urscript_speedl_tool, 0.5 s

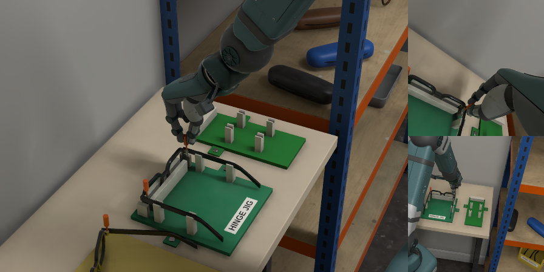R -50 697 890, 0 100 0, -75 0 66, 0, tips 12 39 125, 20 55 126, 6 45 69. Camera 775, -2 62 79, 100 3 0

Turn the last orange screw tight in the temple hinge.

speedl(in_tool([0.000, 0.000, 0.000, 0.00, 0.00, 0.00]), a=5)
rq_move(255)
set_thumb([-0.001, 0.007, -0.006])
set_index([-0.001, -0.002, -0.003])
set_middle([0.000, 0.000, 0.000])
